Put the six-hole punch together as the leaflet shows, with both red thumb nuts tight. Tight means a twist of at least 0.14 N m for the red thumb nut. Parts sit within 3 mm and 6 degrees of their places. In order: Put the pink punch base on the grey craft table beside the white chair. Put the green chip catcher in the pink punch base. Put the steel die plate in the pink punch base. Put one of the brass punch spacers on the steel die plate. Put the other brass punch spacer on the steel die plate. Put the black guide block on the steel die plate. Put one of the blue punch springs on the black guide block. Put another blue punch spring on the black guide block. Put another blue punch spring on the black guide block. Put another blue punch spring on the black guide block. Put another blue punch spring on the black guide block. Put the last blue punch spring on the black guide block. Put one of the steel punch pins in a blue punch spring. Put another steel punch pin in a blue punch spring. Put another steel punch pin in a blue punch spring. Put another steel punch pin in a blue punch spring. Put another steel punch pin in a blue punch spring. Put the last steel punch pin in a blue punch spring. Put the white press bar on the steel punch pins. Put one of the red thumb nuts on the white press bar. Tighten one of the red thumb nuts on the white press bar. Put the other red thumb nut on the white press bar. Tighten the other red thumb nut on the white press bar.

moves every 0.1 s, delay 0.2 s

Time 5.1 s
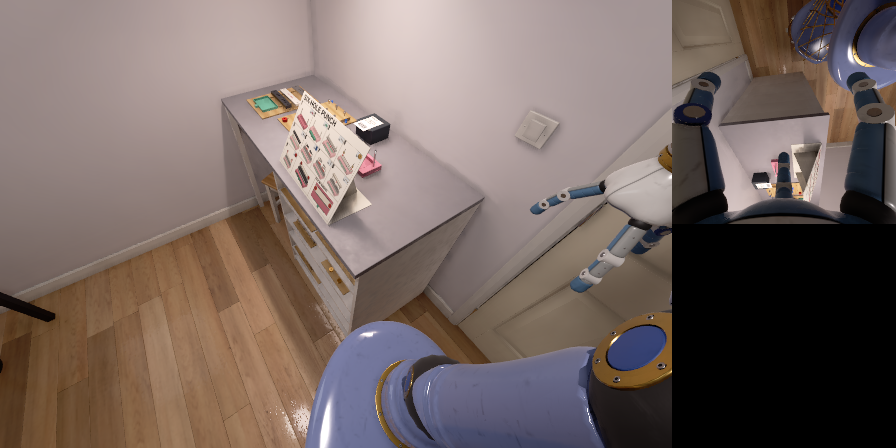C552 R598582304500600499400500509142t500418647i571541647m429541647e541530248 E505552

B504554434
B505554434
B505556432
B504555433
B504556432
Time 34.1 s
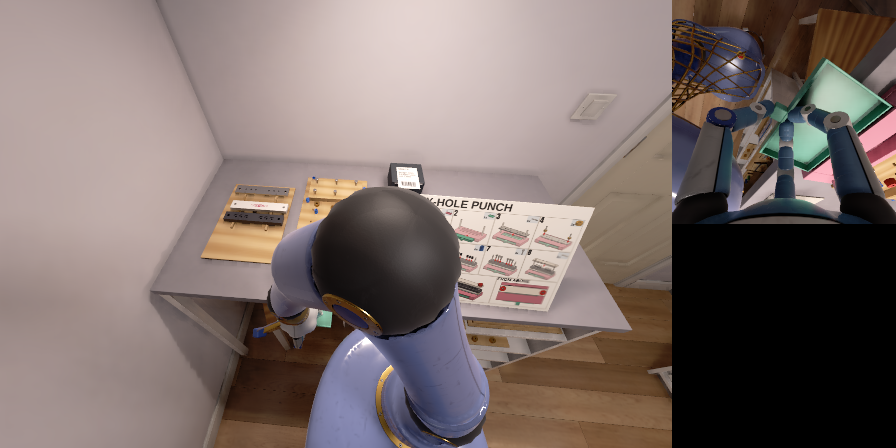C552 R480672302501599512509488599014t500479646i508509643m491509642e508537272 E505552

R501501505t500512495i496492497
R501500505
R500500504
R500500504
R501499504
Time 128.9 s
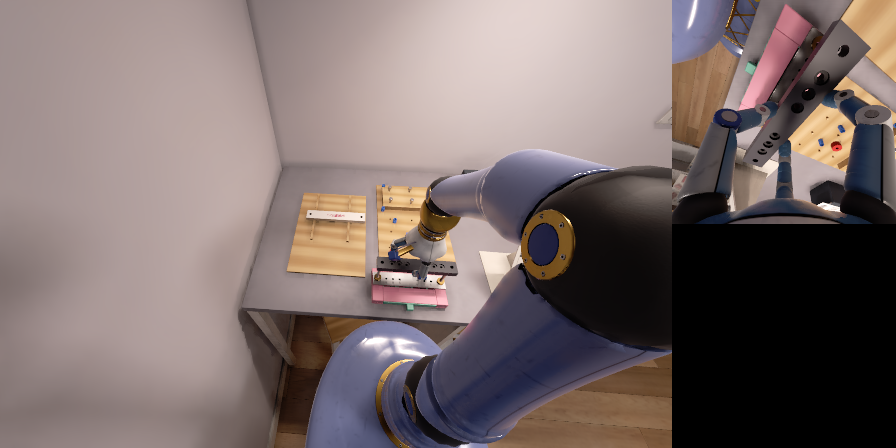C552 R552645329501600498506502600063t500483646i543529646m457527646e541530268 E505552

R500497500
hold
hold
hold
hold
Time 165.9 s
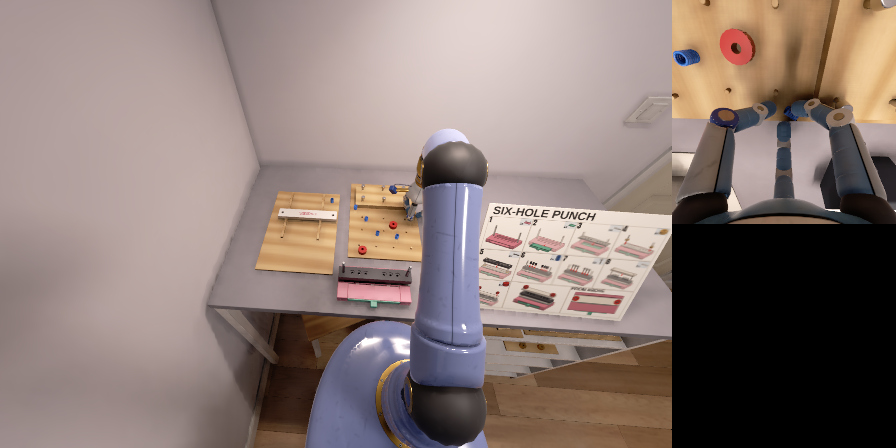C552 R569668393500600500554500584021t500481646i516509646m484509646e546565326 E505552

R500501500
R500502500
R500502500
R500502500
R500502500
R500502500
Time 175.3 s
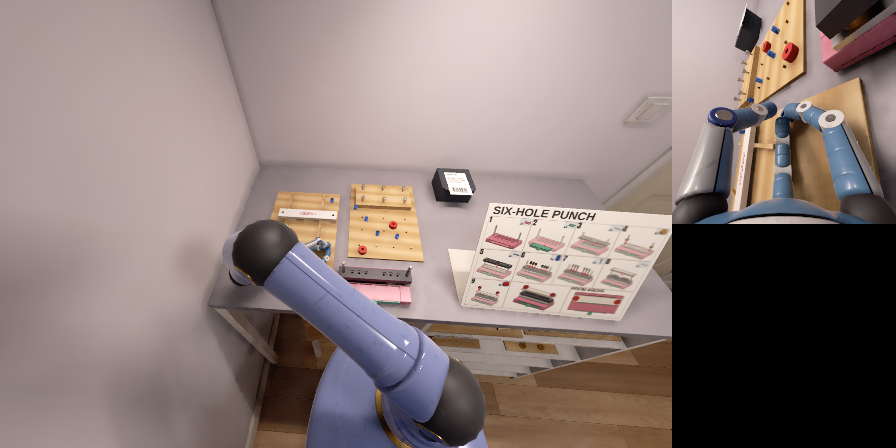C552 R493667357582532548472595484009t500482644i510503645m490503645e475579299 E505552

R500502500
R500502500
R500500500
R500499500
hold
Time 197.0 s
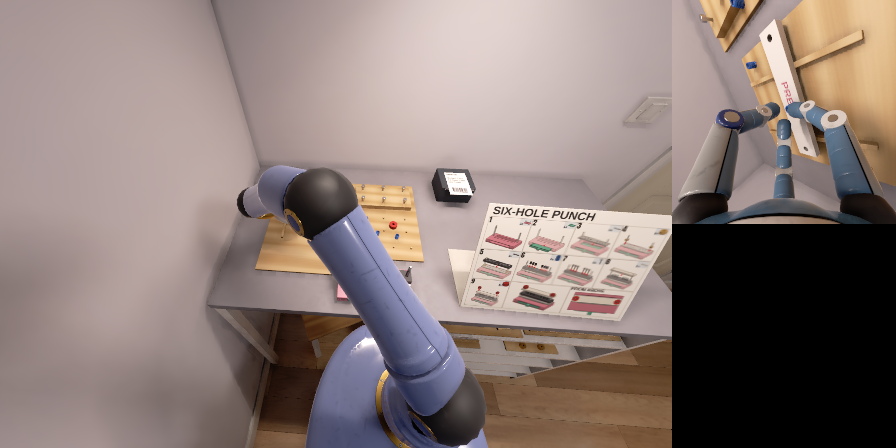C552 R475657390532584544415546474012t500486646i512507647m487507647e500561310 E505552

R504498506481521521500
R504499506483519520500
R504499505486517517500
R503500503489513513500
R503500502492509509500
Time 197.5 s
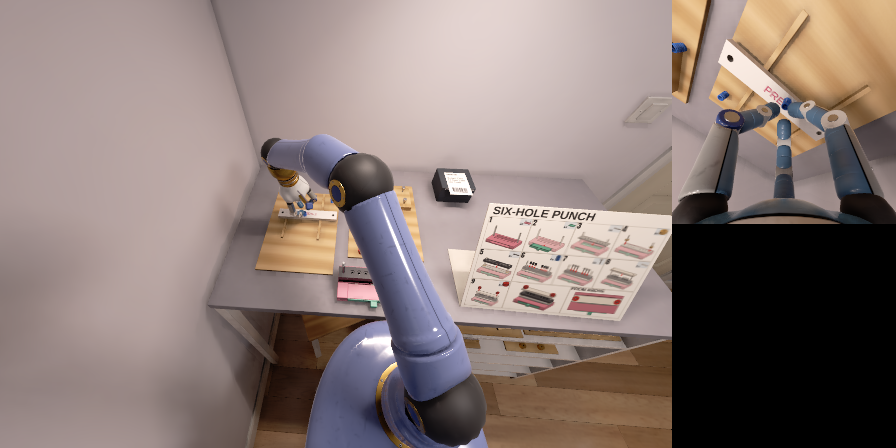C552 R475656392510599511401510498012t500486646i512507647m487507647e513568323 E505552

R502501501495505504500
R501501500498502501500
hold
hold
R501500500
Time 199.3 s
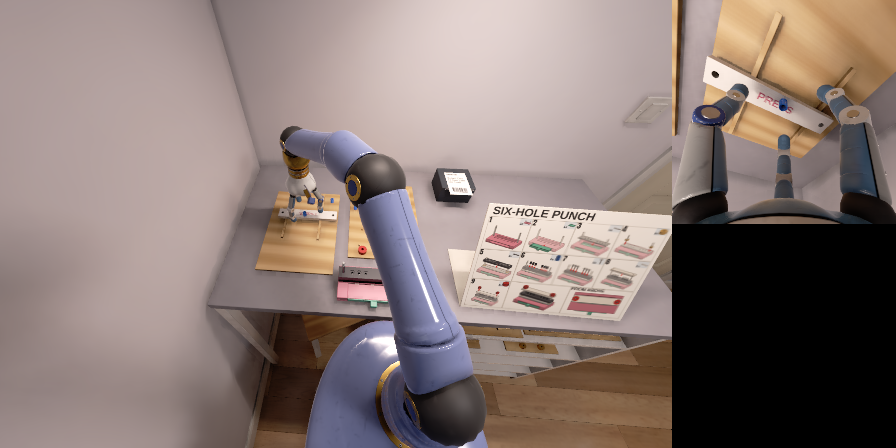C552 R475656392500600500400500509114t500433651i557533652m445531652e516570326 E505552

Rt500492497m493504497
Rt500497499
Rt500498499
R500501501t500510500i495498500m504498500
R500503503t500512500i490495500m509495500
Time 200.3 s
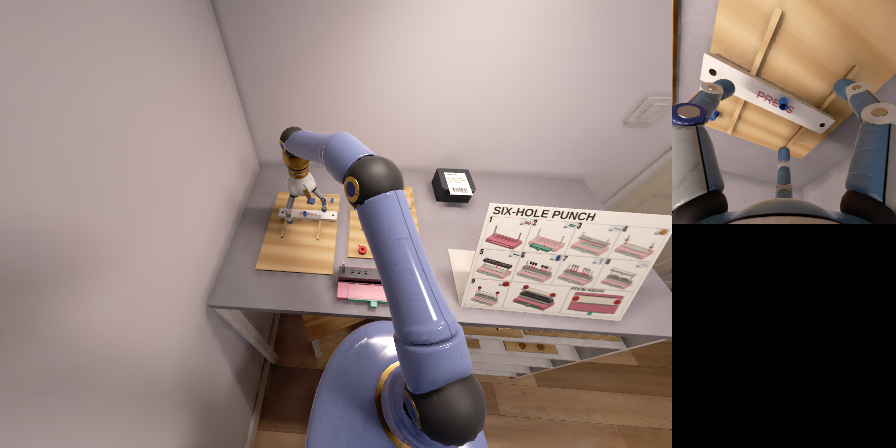C552 R475657393500600500400500509114t500434647i556532646m443533647e516572327 E505552

Rt500507500i489494500m510494500
Rt500508500i489494500m510494500
Rt500508500i489494497m510494500
Rt500508500i489494493m510494495
Rt500508500i489494488m510494491
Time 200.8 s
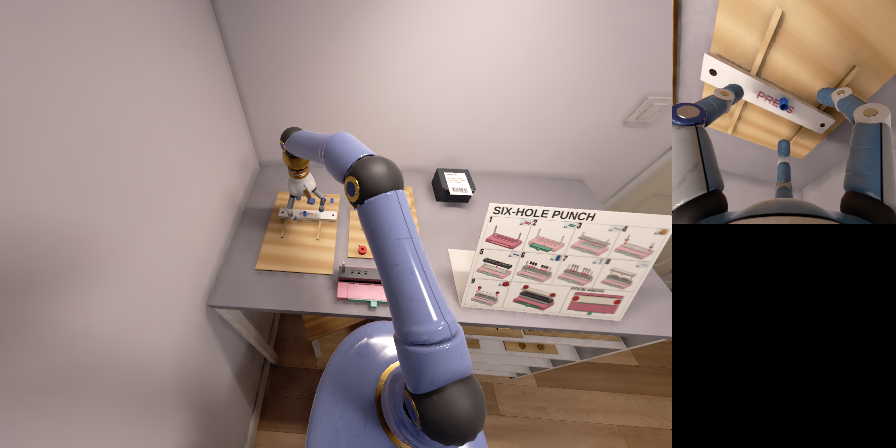C552 R475657393500600500400500509083t500445647i539523646m458524647e516572327 E505552

Rt500508500i490494489m511494487
Rt500511495i491495494m510494491
Rt500512491i491495498m510495495
Rt500511488i491495499m509495498
Rt500512490i495497499m510495499
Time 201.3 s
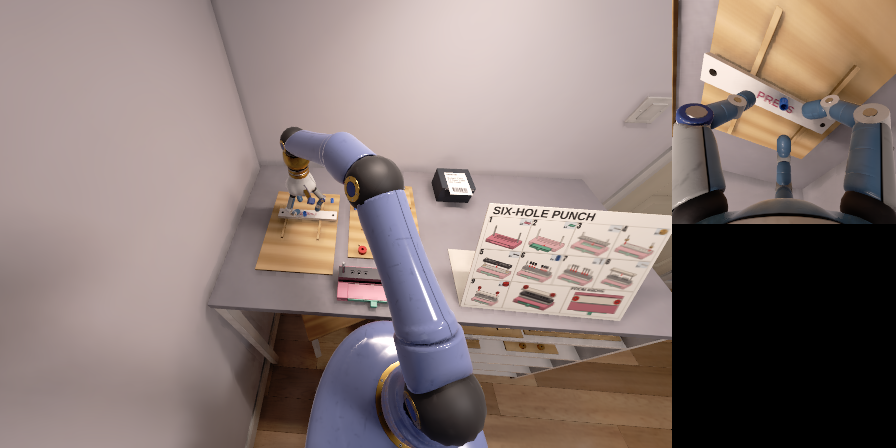C552 R475657393500600500400500509047t500461642i523513633m475514633e516572327 E505552

Rt500509495i495497500m505497500
Rt500507498i496498500m504497500
R500505500t500505500m503498500
R500514500t500505500
R500520500t500507500
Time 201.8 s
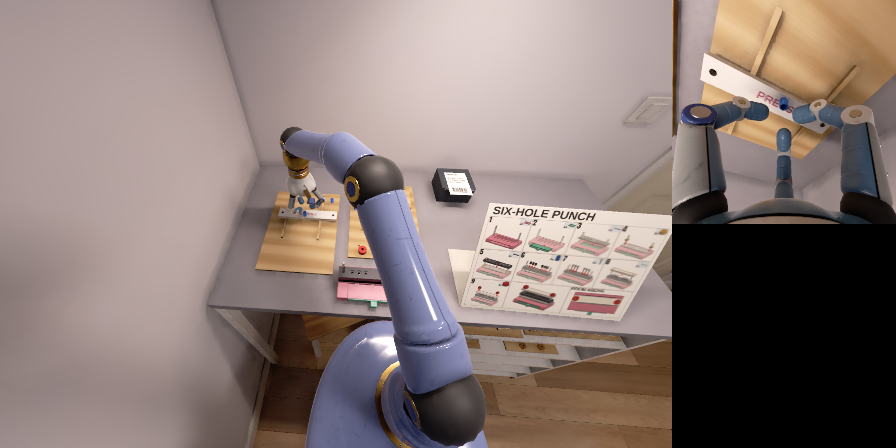C552 R475659393500600500400500509023t500476633i515509633m485509633e516572327 E505552

R501520500
R501514500t500500499i499499500
Rt500501499i496498498m504498498
Rt500502500i501500500m500501500
Rt500502500i499499499m501499499
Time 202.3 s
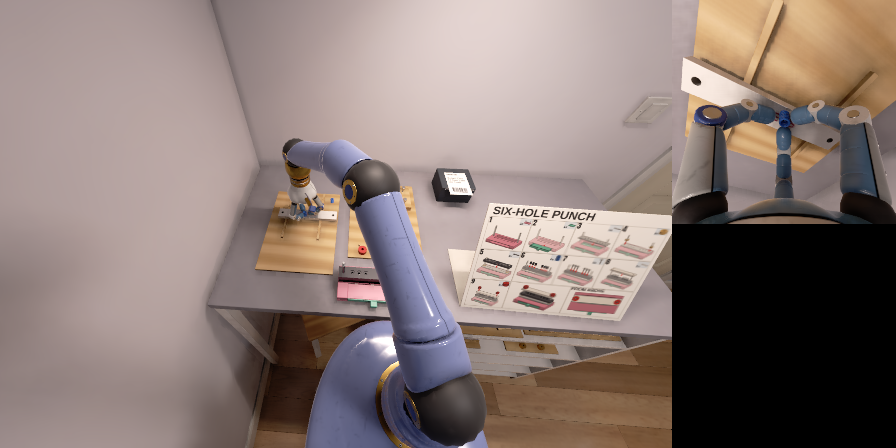C552 R475666393500600500400500509018t500480632i514508632m486508632e515575328 E505552

Rt500502501i502501501m498501501
hold
Rt500502501i498499501m502499501
Rt500505500i496498500m504498500
Rt500505500i496497500m505497500
Rt500505500i495497500m505497500
Rt500501499i498499499m502499499
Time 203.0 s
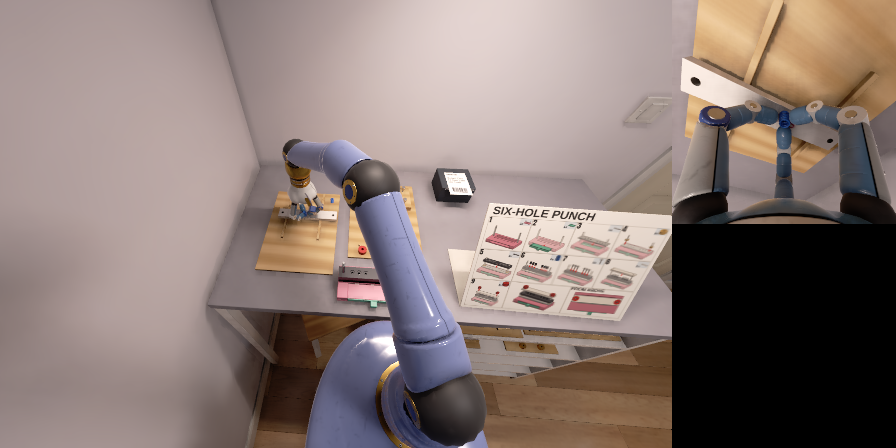C552 R475666393500600500400500509011t500486633i512507633m488507633e515575328 E505552

Rt500502497i496498496m504498496
Rt500504496i494497494m506497494
Rt500504497i495497496m505497496
R500498500
R500490500t500503498
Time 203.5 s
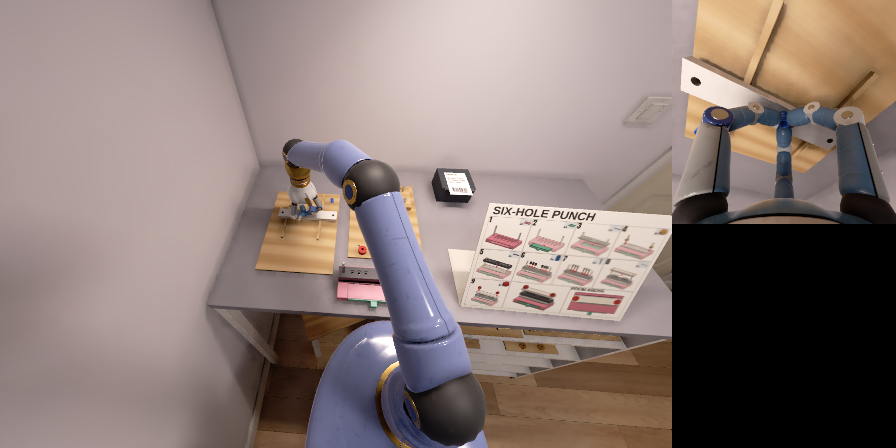C552 R475666393500600500400500509008t500487632i511506632m490506632e515575328 E505552

R501480498
R507475489
R515475477
R523481464
R529487455
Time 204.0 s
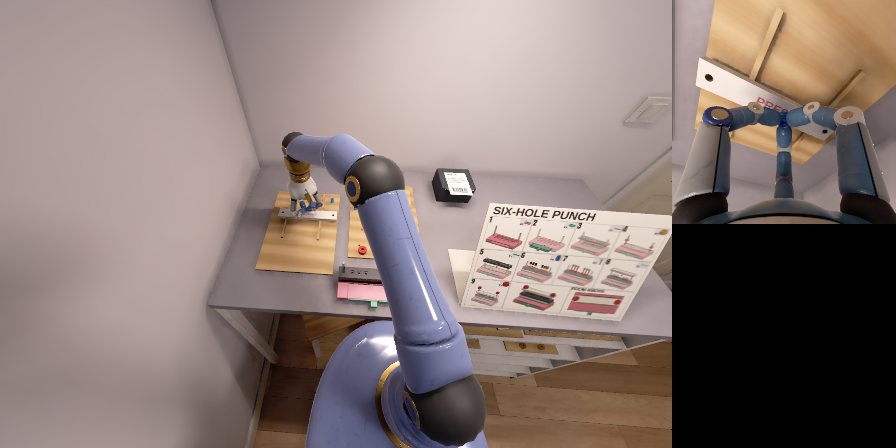C552 R477658390500600501400500509008t500487632i511506632m490506632e519565323 E505552

R533490449
R534491448
R532491450
R532491450
R533491449
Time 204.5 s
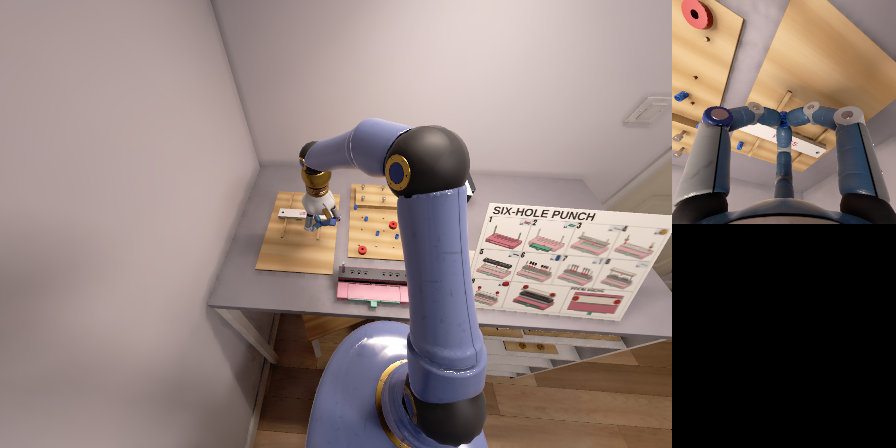C552 R493652365500600501400500509007t500488632i510505632m491506632e531544304 E505552

R533492450
R529495455
R524500462
R517508474
R510515486
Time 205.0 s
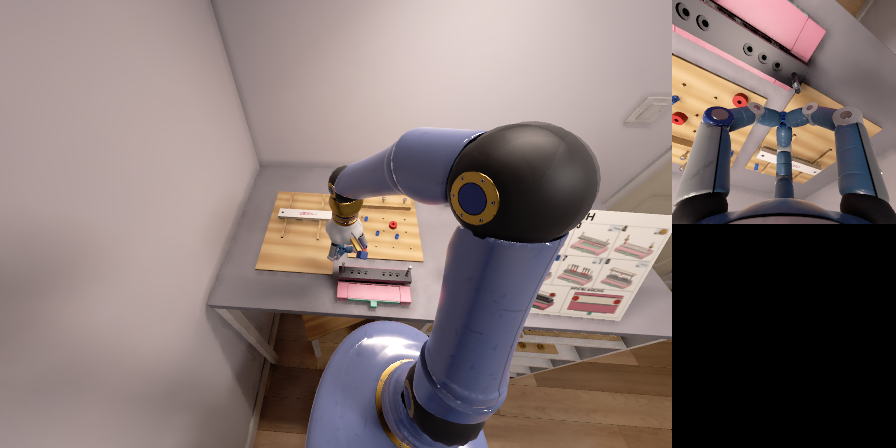C552 R509648339500600501400500509006t500488632i510505631m491506631e537533282 E505552

R504517494
R501515498
R501509499
Rm503497498
hold
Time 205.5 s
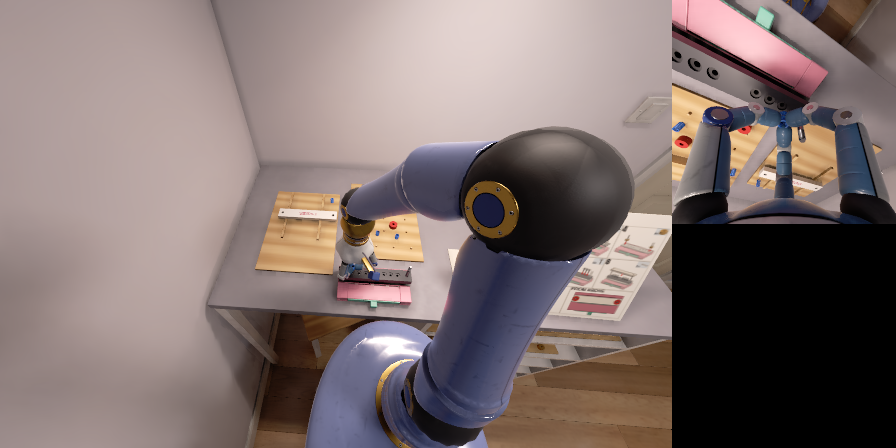C552 R513656333500600500400500509007t500488632i510505631m491506632e537533284 E505552

hold
hold
hold
R499499501
hold
hold
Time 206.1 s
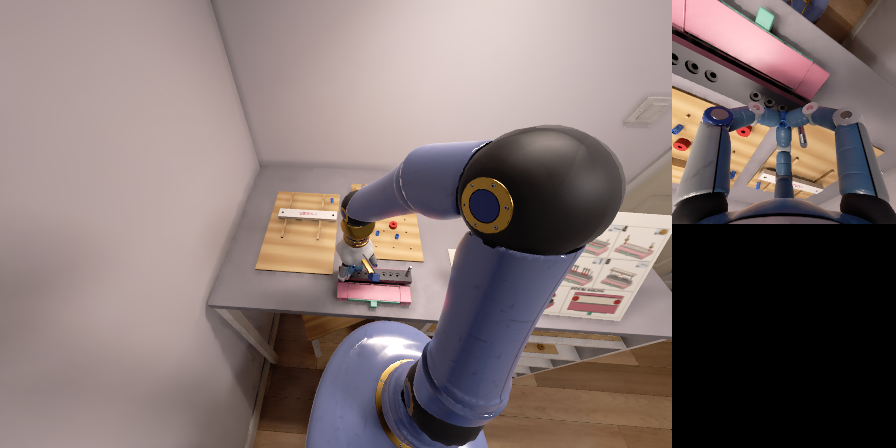C552 R513656333500600500400500509007t500488632i510505631m490505632e537534284 E505552

hold
R500504500500499500500
R500508501
R500509501
R500507500
R500505501
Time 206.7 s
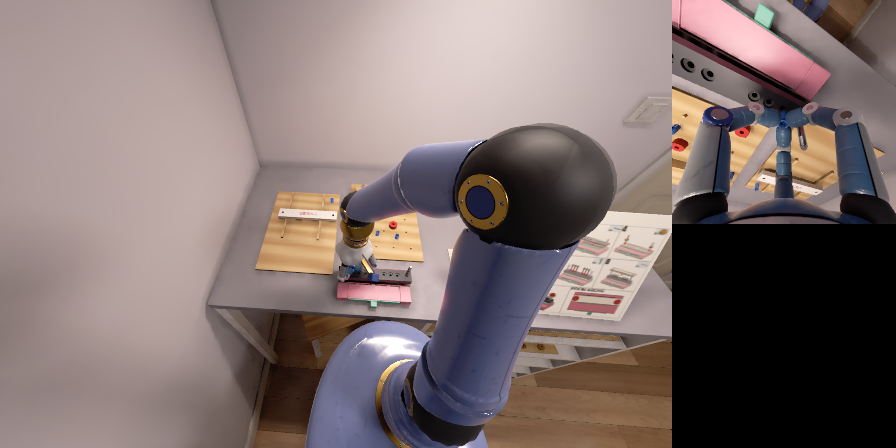C552 R513658334500600500400500508007t500488632i510505631m490505632e537534286 E505552

R500504501
R500503501
hold
R500500499
hold
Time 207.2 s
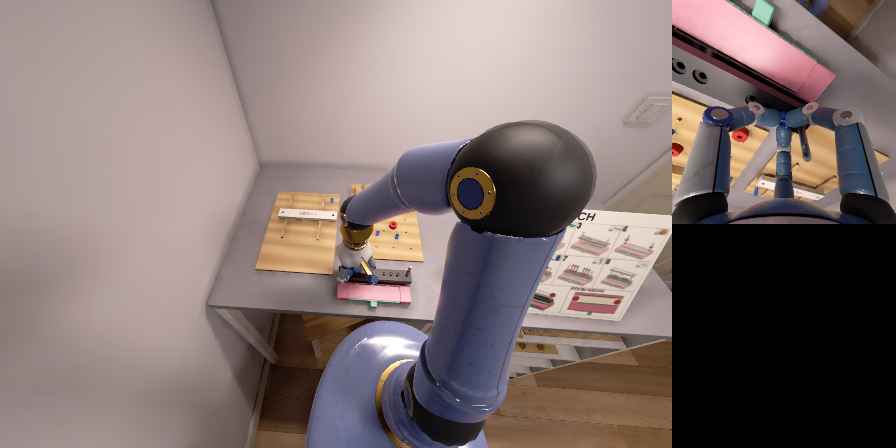C552 R512660334500600500400500508007t500488632i510505631m490505632e537535288 E505552

R500500500
hold
Rt500502499i498499499m502497498
Rt500501500i499500500m501499500
Rt500499500i501500500m500501500
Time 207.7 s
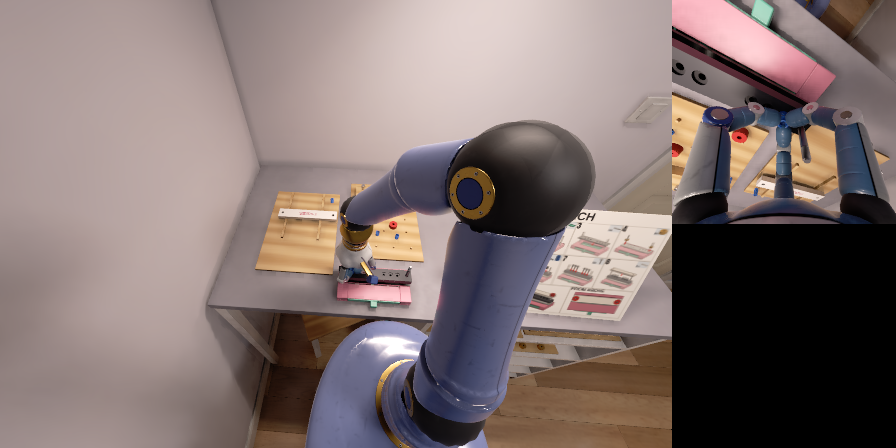C552 R512661334500600500400500508007t500488632i510505631m490505632e537535288 E505552

Ri501501500m499501500
Rt500498499i502501499m498501499
Rt500497499m498501499
Ri502501500m498501500
Rt500499501i502501501m497501501
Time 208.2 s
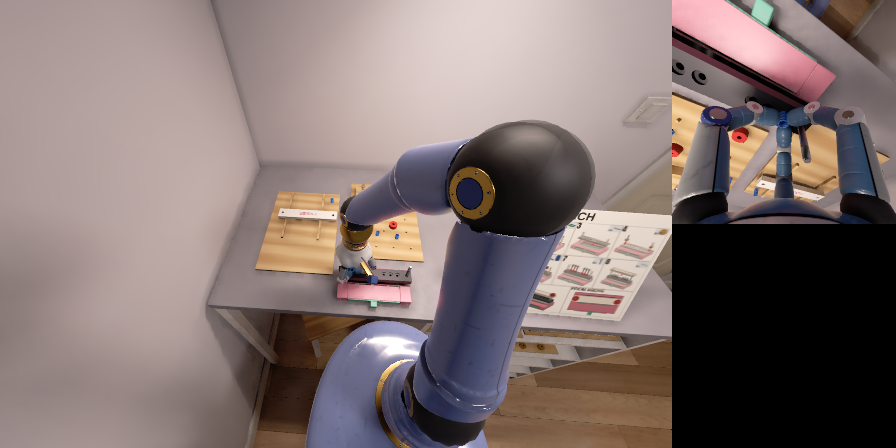C552 R512660334500600500400500508011t500485632i512506631m489506632e537535288 E505552

R500498500i502501501m498501501
R500489500t500500501i502501501
R500479501m499501500
R501470504
R504469511500501500500
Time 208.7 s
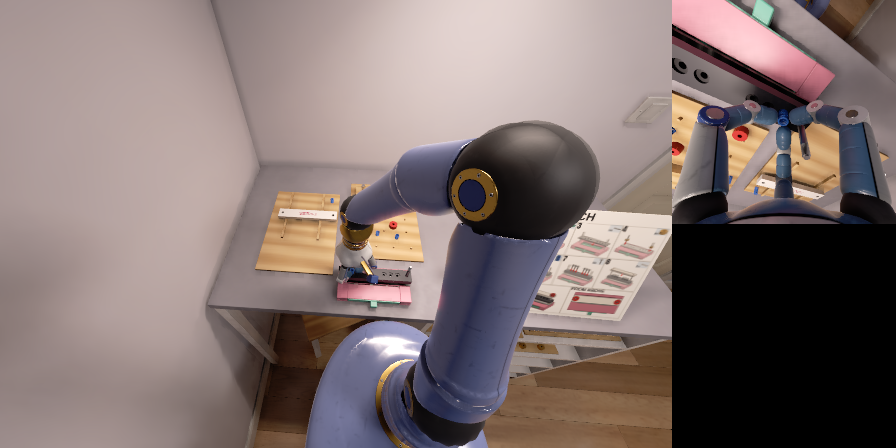C552 R513657334500600500400500508016t500484633i514508632m486508632e537534284 E505552

R508485529500502500500
R512504546499503500500
R515515556499504500500
R516516557500504500500
R515516555501503500500
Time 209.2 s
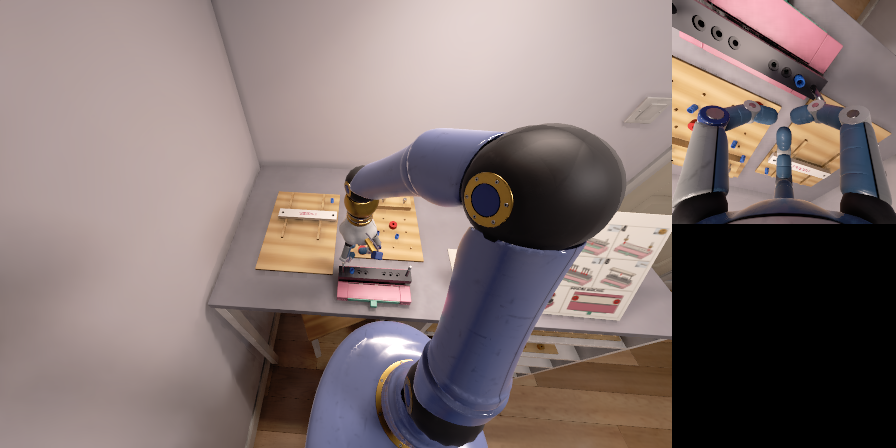C552 R516650348500600499401500511017t500483633i515508632m485508632e539537293 E505552

R515517556501503500500
R514516552501503500500
R514514548502503500500
R511512540502503500500
R509510533
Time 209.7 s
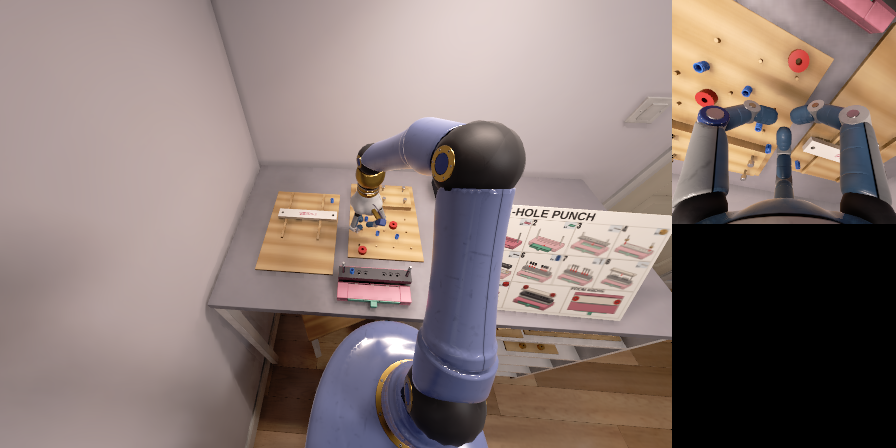C552 R524658377500600498401500517017t500483633i515508632m485508632e542552315 E505552

R506507524501502500500
R504505517
R502503508
R501501503
hold
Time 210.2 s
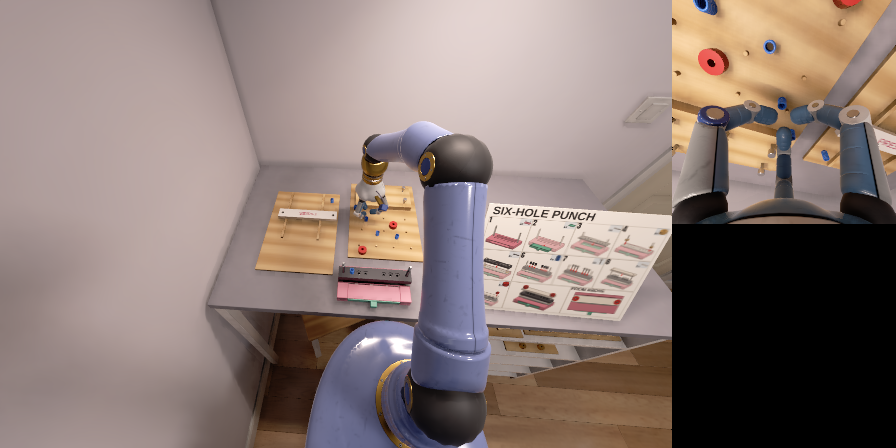C552 R528662391499600499402500520017t500483633i515508632m485508632e543560323 E505552

hold
R500506498500505499500
R500512497500510499500
R500515497500509500500
R501514499501506500500
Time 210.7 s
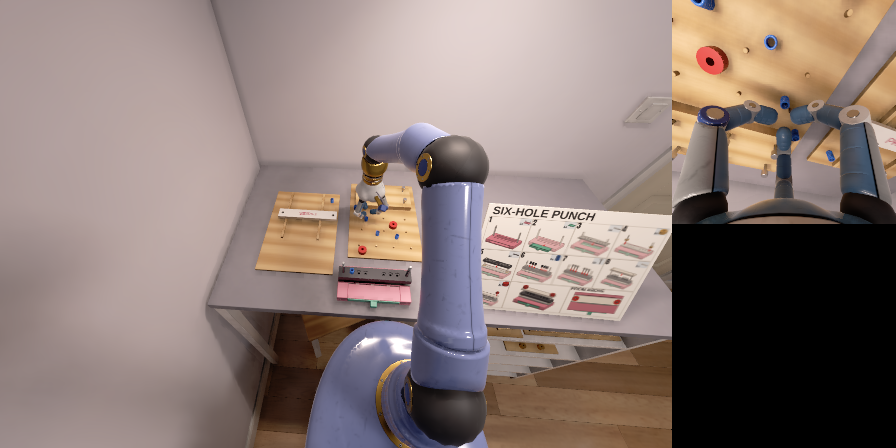C552 R528665391500600500404500527017t500483633i515508632m485508632e542561323 E505552

R501513499
R500512499
hold
R500502500
hold
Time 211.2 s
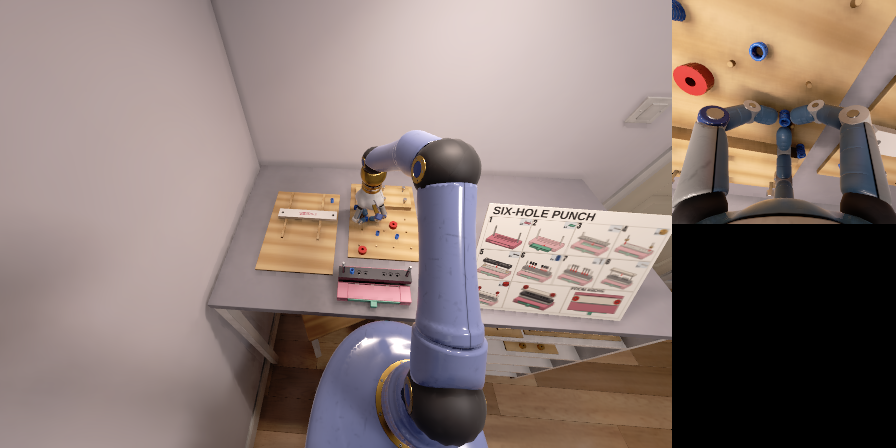C552 R529671391500600500405500532017t500483633i515508632m485508632e542563325 E505552

hold
R500499500t500503500i498499500m502499500
Rt500505500i496498500m504498500
Rt500505500i496498500
Rt500505500i496498500m504498500
Rt500505500i496498500m504497500
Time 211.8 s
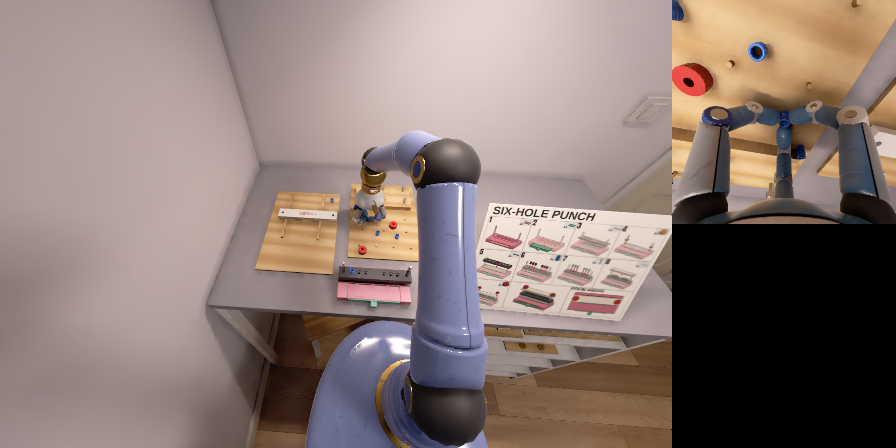C552 R529671391500600500405500532010t500488633i512507633m488507632e542563325 E505552

Rt500501499i498499499m502499499
Rt500502497i495497496m504497496
Rt500503496i494497495m505497495
Ri495497496
Rt500503498m504498497
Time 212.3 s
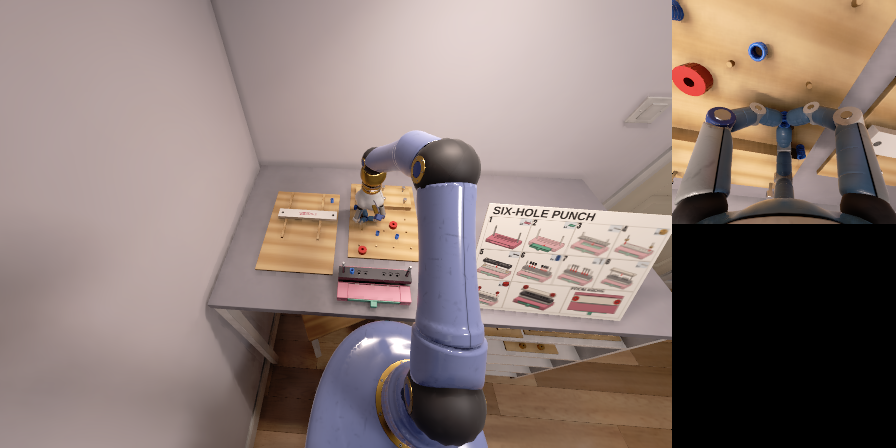C552 R529671391500600500405500532007t500489632i510506632m490506632e542563325 E505552

hold
hold
R500499500
R499492497
R498485490500499500500
R495483473500496500500
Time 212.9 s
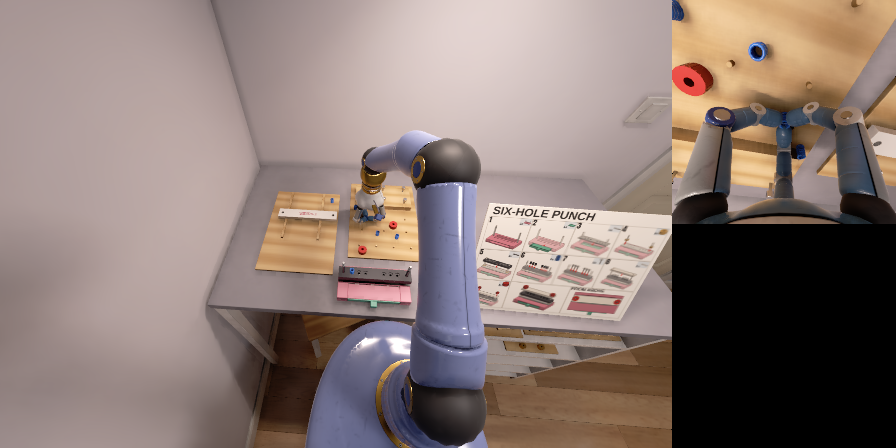C552 R528670390500600500405500532007t500489632i510506632m490506632e542562324 E505552

R492484457499494500500
R491484447499493500500
R490484442499493500500
R489484441499493500500
R489484441499493500500
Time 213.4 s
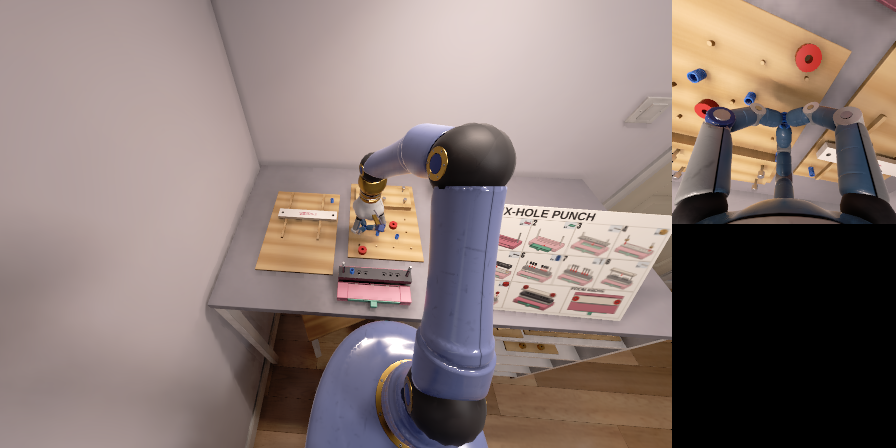C552 R524661368500600501403500522007t500489632i510506632m490506632e541546308 E505552

R490485444499493500500
R491486448498493500500
R492489457498494500500
R494494467498496500500
R497501480499497500500
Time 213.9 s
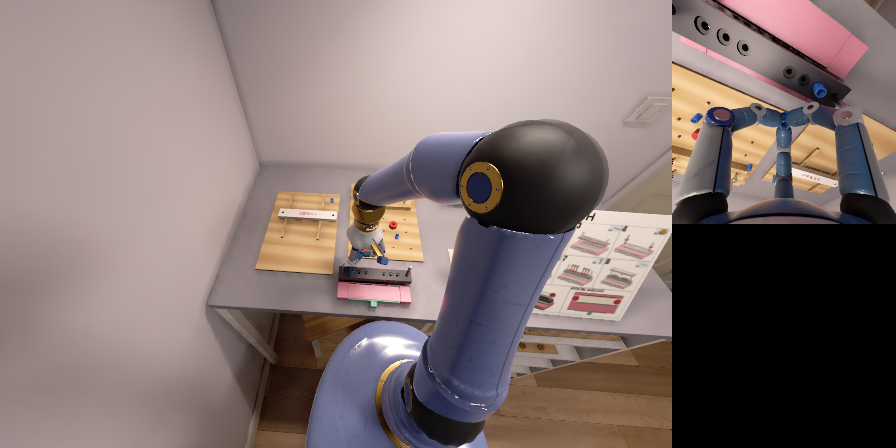C552 R519654340500600501400500510007t500489632i510506632m490506632e539534286 E505552

R498507491
R499506497
R500502499499500501500
hold
hold
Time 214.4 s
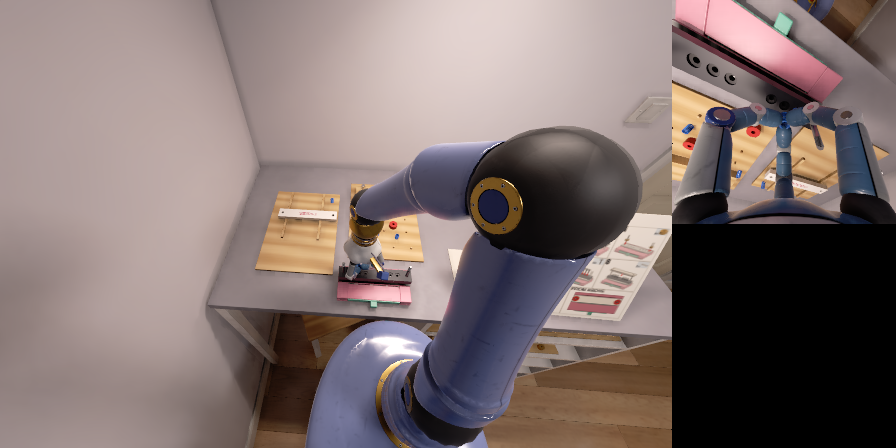C552 R518656334500600500400500507007t500489632i510506632m490506632e539533283 E505552

R500505499
R501509498
R501509498
R501507499
R500506500
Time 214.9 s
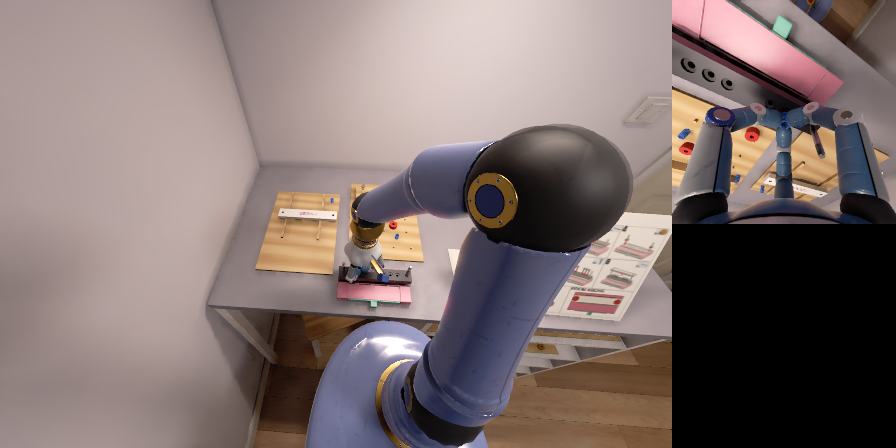C552 R518658333500600500400500507007t500489632i510506632m490506632e539534285 E505552

R499504502
R500502501
R500502500
hold
R500500500
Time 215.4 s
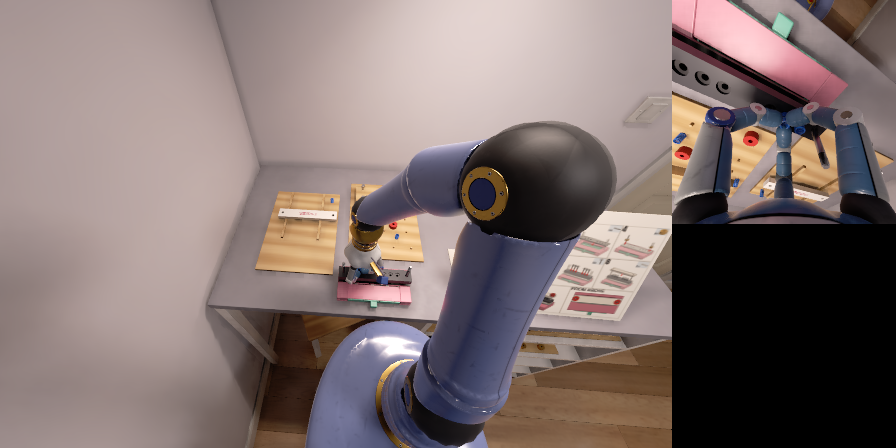C552 R518661333500600500400500507007t500489632i510506632m490506632e539535287 E505552

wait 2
Rt500501499i498498498m502499499
Rt500501500i499500500m501500500
Rt500499500i501501500m499500500
Rt500498500i501501500m498501500
Rt500497500i502501500
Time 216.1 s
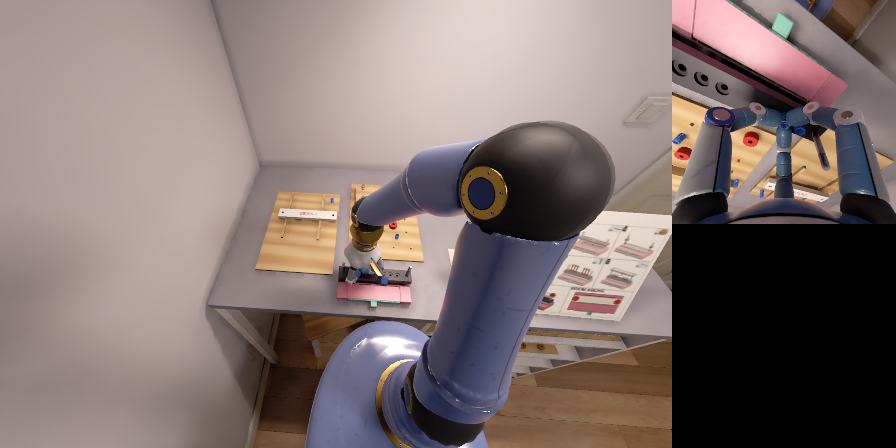C552 R518661333500600500400500507008t500489632i511506632m489506632e539535287 E505552

Rt500497500i502501500m497502500
Rt500497500i502501500
Ri502501500
Rt500498500
Ri501501500
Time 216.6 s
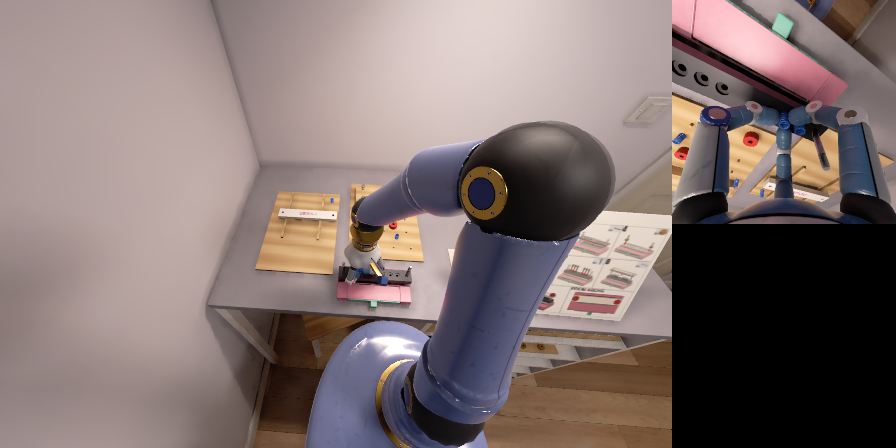C552 R518661333500600500400500507016t500484632i514508632m486508632e539535287 E505552

R500493500
R500482500
R499472504
R497468511
R494477527
R489495545
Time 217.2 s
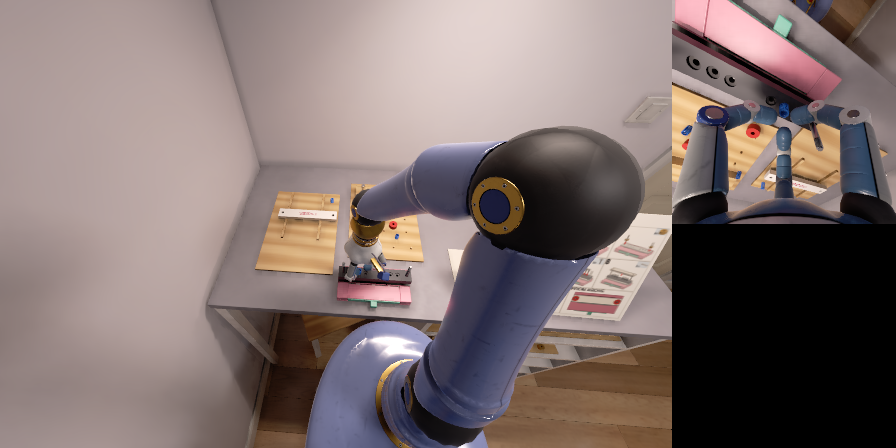C552 R517650336500600500400500507018t500483632i515508632m485508632e539532280 E505552

R486509558
R485513562
R485514561
R485514561
R485513562
